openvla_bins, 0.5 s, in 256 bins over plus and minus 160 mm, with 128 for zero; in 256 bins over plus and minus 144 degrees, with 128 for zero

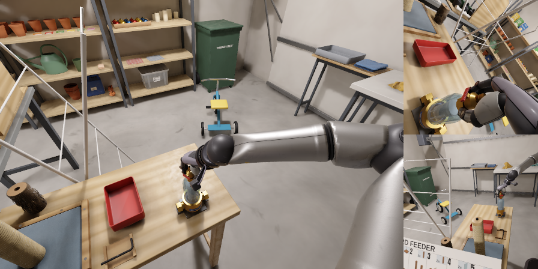R -32 128 573, 0 76 65, -71 -46 53, 20, tips 12 24 104, 20 56 105, 5 56 105, -8 34 53. Base. Camera 652, 0 -75 -66

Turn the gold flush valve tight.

128 129 127 128 163 159 8 127 125 131 129 127 128 128 131 130 128 128 126 128 128 128
